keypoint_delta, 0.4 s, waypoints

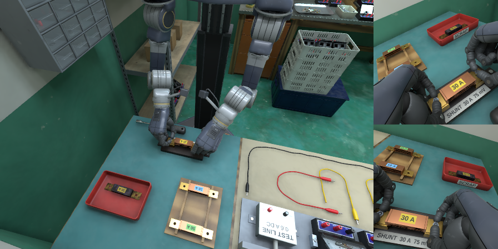R -63 595 415, 34 93 -16, -45 1 -89, 0, tips 18 35 106, 19 56 108, 7 44 70, -10 40 61, -21 40 56. L 31 595 390, -32 93 18, 45 -1 89, 0, tips 18 -35 106, 19 -56 107, 7 -43 69, -10 -40 61, -21 -39 55. Base. Camera 633, 0 77 64, 100 0 0

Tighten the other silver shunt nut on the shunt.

R511501514485499467473499476t501506497i502492495m500500496r500500497l500501497 L490501487526499521514499530t501492496i501507496m500500496r500500497l500499497 B500500500
